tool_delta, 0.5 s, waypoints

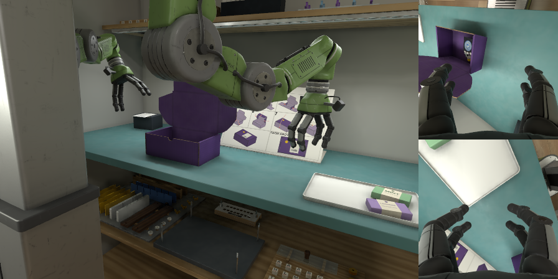R 301 198 755, -1 100 0, -89 -1 -45, 69, tips 19 -42 146, 18 42 146, -18 42 146, -18 -42 146. L -312 130 1099, 44 87 -24, -83 49 26, 126, tips 18 74 147, 18 -73 146, -18 -74 146, -18 74 146. Base. Camera 320, 1 25 97, 100 -3 0

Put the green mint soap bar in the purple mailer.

R651398515501500460501t500500500i500500500m500500500r500499500 L500499500t500500500i500500500m500501500r500499500 B500500500
